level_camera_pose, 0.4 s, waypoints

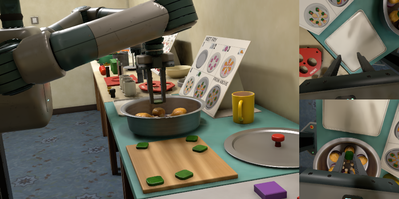R 6 312 1259, 0 100 -1, 98 0 19, 33. L -47 278 1527, 0 100 0, -33 0 -95, 64. Base. Camera 391, -2 24 97, 100 7 0
R502578565500600499598500519033 L488570632500600500467500405064 B500500500

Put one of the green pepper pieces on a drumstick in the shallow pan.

R501584567500600500598500519029 L488570632500600500467500406064
